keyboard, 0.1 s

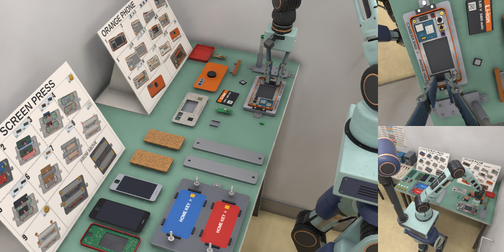R 302 893 1318, 0 100 0, -94 0 34, 21. Base. Camera 933, 1 64 76, 100 -2 0

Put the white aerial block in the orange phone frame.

> i1 x5
